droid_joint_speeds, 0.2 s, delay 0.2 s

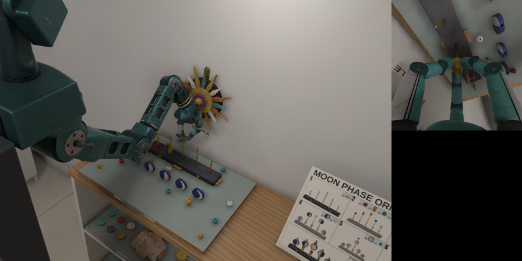R joints -2 46 80 -34 -103 -134, 614 -37 161, -2 2 -100, -51 86 3, 12, tips 0 -14 152, 13 7 152, -12 7 152. Torso joints 663. Base. Camera -302 -552 952, 72 37 -58, 50 -86 8

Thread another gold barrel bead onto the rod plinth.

[-0.01, -0.15, -0.17, 0.00, 0.30, 0.15, 1.00, 0.000, -0.008, 0.009, 0.010, 0.010, 0.010, -0.010, 0.005, 0.011, 0.000, 0.000, 0.000, 0.00]
